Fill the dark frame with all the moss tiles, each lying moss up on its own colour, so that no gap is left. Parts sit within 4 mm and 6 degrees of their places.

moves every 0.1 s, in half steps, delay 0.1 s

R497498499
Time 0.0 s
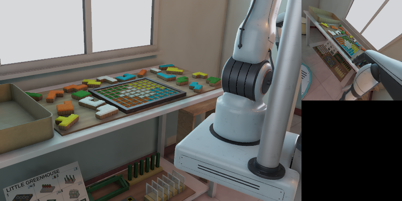C522 R620572566499600500415500553136t521485675i530648677m506649678r482650673l460647646e587477478

hold
Ri501500500m501500500r500485502l500497502
Ri503500500m502500500r501441491l502469509
Rm503500500r502416458l509424494
Ri503501500r503429424l510414454
Rr501468434l507445436
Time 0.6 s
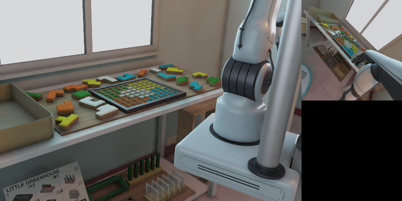C522 R619572566499600500415500553136t521485675i533648677m508649678r484573647l466589650e587477478

Rr501494465l501486451
Rl501501481
Rr501500497
Rl501500497 B504500500
Ri500501500 B515500500
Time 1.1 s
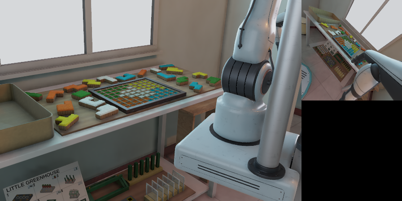C522 R619572566499600500415500553136t521484675i534648677m509649678r486557595l470555589e587477478

Rl501500497 B529501500
R493500503l501500497 B542502500
B552502500
B558501500
B559501500
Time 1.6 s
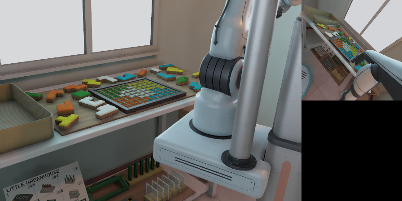C522 R601572576499600500415499553136t521484675i534649677m509649678r486557594l470555585e571477487

B556502500
B549502500
B540501500
B528501500
B513500500
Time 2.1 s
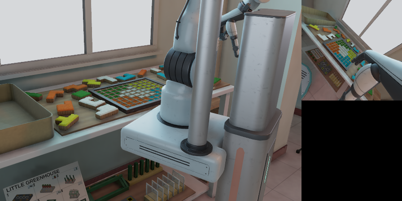C522 R578572590500600500415500553136t521484675i534649677m509649678r486557594l470555585e547477502

hold
hold
hold
hold
R495500515t500501500i500496501m500499500
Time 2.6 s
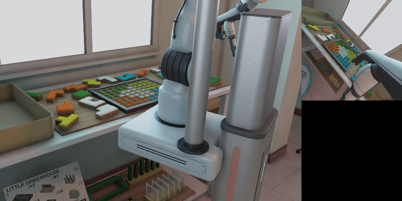C522 R577572591499600500415500553136t521484675i534649677m509649678r486557594l470555585e544477503

R493500533500498500500t500506501i500490501m500493500
R489500554500494500500t500511501i500486501m500488500
R486500574502494499500t500515501i500488500m500488500
R484502592502494499500t500513500i500489500m500488500
R484504601502492499500t500512500i500489500m500488500
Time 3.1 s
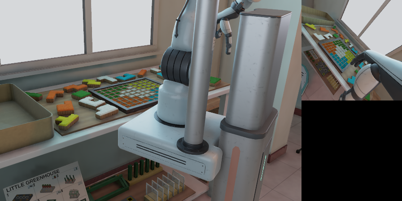C522 R575573605499600499413500550115t522498677i534633678m509637678r486557594l470555585e548480511

R481504606502492499500t500513500i500489500m500488500
R479502607502492499500t500512500i500490500m500488500
R481500606504492499500t500505500i500496500m500495500
R482502603504492499500t500503500i500497500m500495500
R485502588504494499500t500502500m500499500
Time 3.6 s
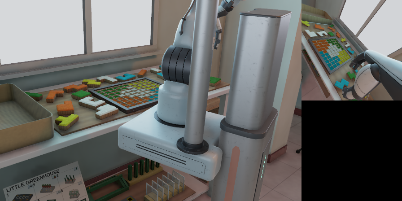C522 R570574634500600498409501542085t522513677i534619678m509621678r486557594l470555585e554493533

R488502567504496499500t500508500i500495500m500496500r500501497l500501497
R491498542t500501500i500499500m500499500r500501500l500500499
R496498523504498500500i500501500m500499500r500500501
Rl500500501
hold
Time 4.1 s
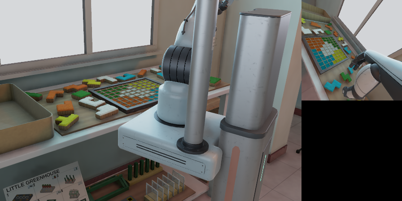C522 R568574648500600499408501539080t522516677i534617678m509618678r486557593l470555584e557505546

hold
hold
hold
R499496498
hold
R499496498
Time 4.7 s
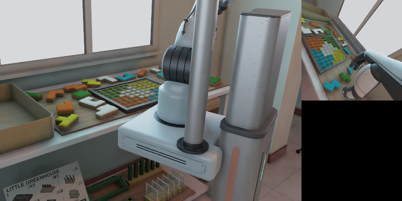C522 R568574648500600500408500539081t521516677i534618678m509618678r486557594l469556584e557505546

hold
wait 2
R499506498e500506500
R499516498e500516500
R499528496e500530500
R497538499e500538500
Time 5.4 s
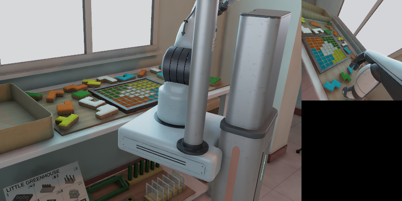C522 R568576648500600500408500539081t521516677i534618678m509618678r486557594l469556584e557506546

R497546499e500540500
R499542498e500540500
R499538498e500540500
R499536498e500540500
R499538498e500540500
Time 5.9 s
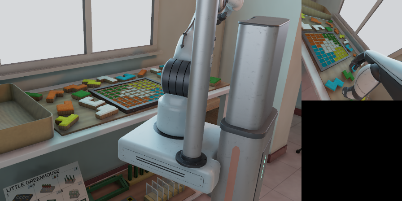C522 R568587648500600500408500539081t521516677i534618678m509618678r486557594l469556584e557517546

R499536498e500540500
R499534498e500538500
R497532499e500538500
R497536499e500538500
R499534498e500538500
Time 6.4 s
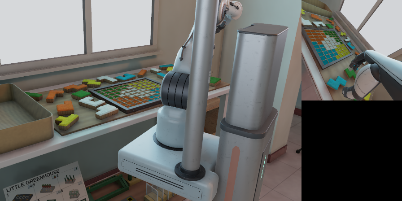C522 R568598648500600500408500539081t521516677i534618678m509618678r486557594l469556584e557527546

R499534498e500538500
R499534498e500538500
R499534498e500538500
R499534498e500538500
R499534498e500538500
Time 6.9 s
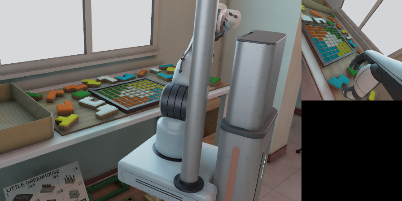C522 R568608648500600500408500539081t521516677i534618678m509618678r486557594l469556584e557537546

R497534499e500538500
R497528499e500538500
R499518498e499532498
Re500518500
hold
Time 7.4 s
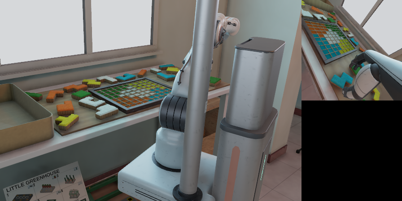C522 R568616648500600500408500539081t521516677i534618678m509618678r486557594l469556584e557547546

hold
hold
hold
R497520499
R498540501
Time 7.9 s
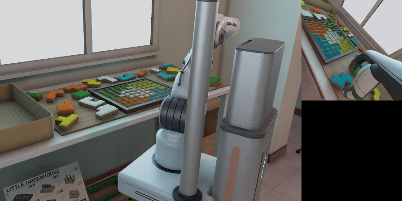C522 R568616648500600500408500539081t521516677i534618678m509618678r486557594l469556584e557547546

R498542501
R498528501502502499500
R498516501
R497510499
R499506498
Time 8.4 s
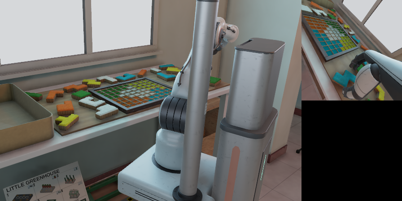C522 R568625648501600500408500540081t521515677i534618678m509618678r486557594l469556584e557548547

hold
hold
hold
R499514498t500505500i500495500m500495500
R499528496
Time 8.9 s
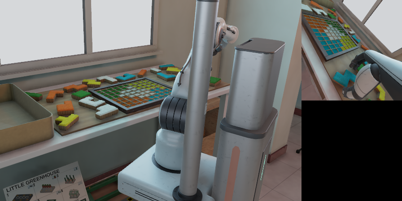C522 R568626648501600501408500540081t521516677i534618678m509618678r486557594l469556584e557548546

R499530496t500505500i500495500m500495500
R499522498t500504500i500495500m500495500
R499516498t500504500i500495500m500495500
R499508498t500504500i500495500m500495500
Rt500499500i500499500m500499500
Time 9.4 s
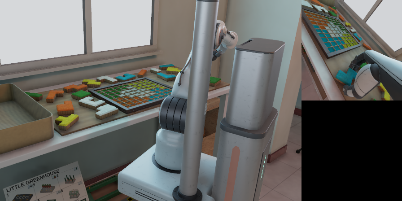C522 R568633648501600500408500540067t522522677i534610678m508610678r486557594l469556584e557549547

Rt500507499i500497499m500497499r500500498l501500499
R497490499t501516498i499493499m500494498r500500496l501501496
R497476499t501521497i499491499m500491498r500500496
R499450498i499491499r500500496l501501496
R499430498t501521497i499489499m500490498r500500496l501501497
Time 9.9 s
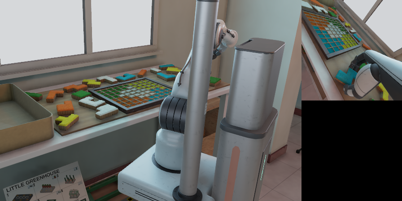C522 R568630648501600501408500540064t522524676i534609678m509609678r486557590l470557581e557548547

R500438500m500489498r500501496l501501497
R499462498r500501496l500501497
R497484499i499489498r500501496l500501497
hold
Rr499501496l500501497
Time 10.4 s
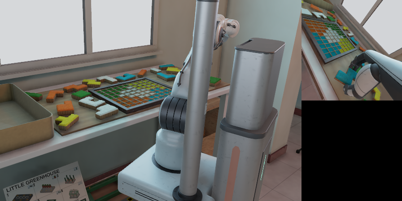C522 R568618648501600501408500540063t521523676i534608678m509608678r486558584l470558576e557547546

R499500498
hold
Rr500502498l500500499
hold
R499500498
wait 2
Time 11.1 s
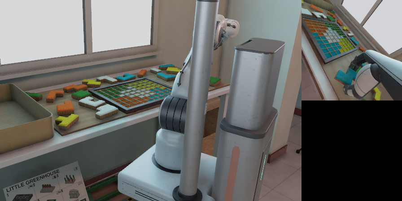C522 R568619648501600501408500540063t521523677i534608678m509608678r486560580l469559573e557547546

hold
R487488488500502500500
R472480477500504500500
R454482464500508500500
R439492455500512500500
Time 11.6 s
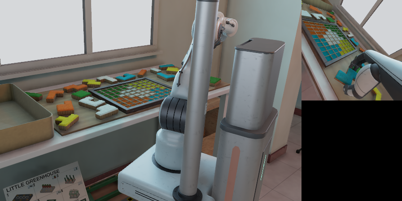C522 R564616645501600501409500542063t521523677i534608678m509608678r486560580l469559573e555543543

R425498441500516500500
R416496434500518500500
R414496433500518500500
R411498432500518500500
R413498431500518500500
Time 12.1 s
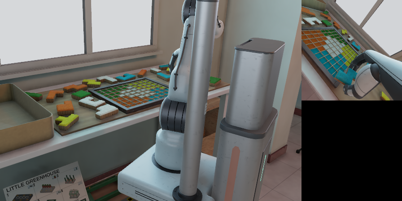C522 R542616629501600501417501556063t521523677i534608678m509608678r486560580l469559573e541526522

R413498431500518500500
R414498433500518500500
R414500433499516503500
R420508439499514503500
R435518448501514502500
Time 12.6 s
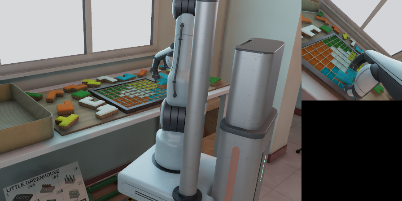C522 R519617610501600500428501570063t521523677i534608678m509608678r486560580l469559573e530517497

R453520463501510502500
R468518474500506500500
R485514489
R494514496
R500510500
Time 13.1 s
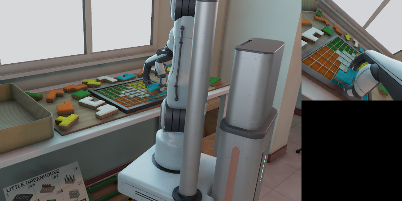C522 R509622603502600501433501575063t521523677i534608678m509608678r486560580l469559573e528517486

R500508500
hold
R499500498
hold
hold
R500508500498500501500
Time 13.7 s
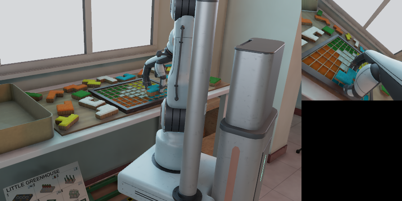C522 R509623603502600501433501574063t521523677i534608678m509608678r486560580l469559573e528517487

R501518502
R500524500t503521497i499490499r499501499
R499524498
R497518499
R497510499t501516498i499492499m500493498
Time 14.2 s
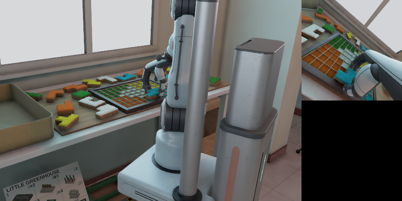C522 R509629603501600500433501574063t523523677i534608678m509608678r485561579l469559572e528517490

R500506500t500505500i500497500m500498500
R500504500t499500500i500501500m500501500
Rt499499500i500501500m500501500
Rt499498500i500502500m500502500
Rt500497500i500502500m500502500
Rt500494500i500506500m500506500r500499502l500499502
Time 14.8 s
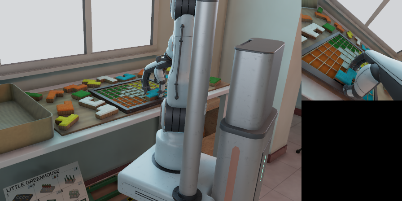C522 R509630603501600500433501574067t523522677i534610678m509610678r485561579l469559572e528517491

Rt499493500l500500504
Ri500503500m500503500r501497509l501497507
R501496497t499496500r500498506l501499504
R499484498t499497500r500499504l502498507
R496470500t499501500r500498504l501499506
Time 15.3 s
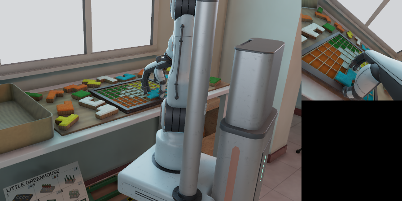C522 R509630603501600499433501574079t522516677i534616678m509615678r486558587l469557579e528517491

R487458501t500502500r500498504l501498504
R470456505t500501500i500502500m500502500r500499504l500500502
R451460511500498500500r500500503l501500501
R430468514500494500500t500499500r500501502
R410474516500494500500r500501502
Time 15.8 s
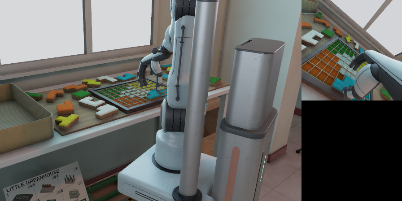C522 R503620604501600500433501574079t521516677i534617678m509617678r486556592l469556584e528517488

R400484518501494502500
R397492521501494502500
R393496523501494502500
R394498520501494502500
R396498519503494503500
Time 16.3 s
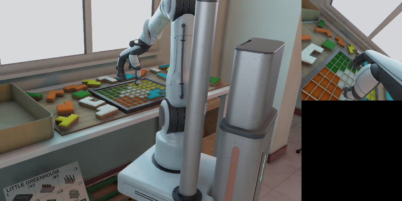C522 R476616609502600499429502570081t521515677i534617678m509617678r486557594l470555585e525517496

R394500520503494503500
R394500520501494504500
R394500520501494504500
R397498521501494504500
R397498521501496504500
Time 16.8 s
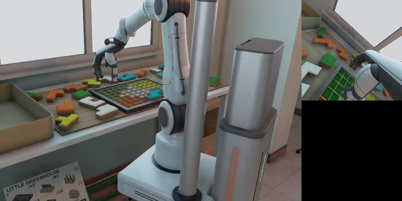C522 R447616615502600499425502566081t521515677i534617678m509617678r486557594l470555585e517520509

R397504521501496504500
R398514519503494503500
R406522517503494501500
R417526518501496502500
R437528514501496504500
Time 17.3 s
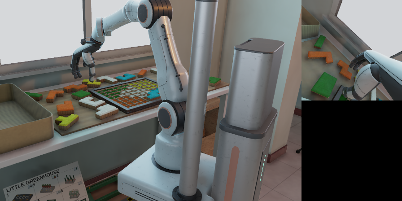C522 R419619620503600499421502562081t521515677i534617678m509617678r486557594l470555585e503528522

R460526507
R476520505
R491514504
R498508501
hold
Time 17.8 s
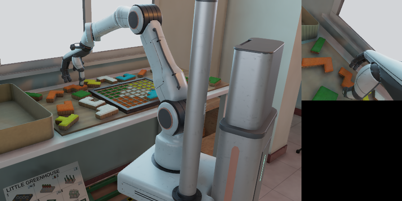C522 R408625623502600500420501560081t521515677i534617678m509617678r486557594l470555585e497534527

hold
hold
hold
hold
R504498500
hold
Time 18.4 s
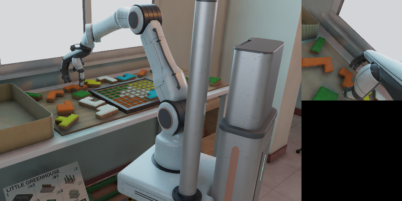C522 R408626623501600500420501560081t521515677i534617678m509617678r486557594l470555585e497534527

hold
hold
R502514499t500505500i500496500m500494500
R502530499500498500500
R502534499t500505500i500495500
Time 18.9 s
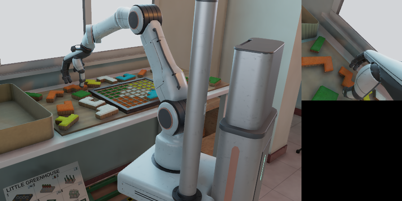C522 R408628623501600500420501560076t521517677i534615678m509614678r486557594l470555585e497534527

R502522499t500504500i500495500m500494500
R502512499t500504500i500494500m500494500
R501506497t500504500i500494500m500494500
R501502497t500499500i500494500m500501500
Rt500504500i500498500m500497499
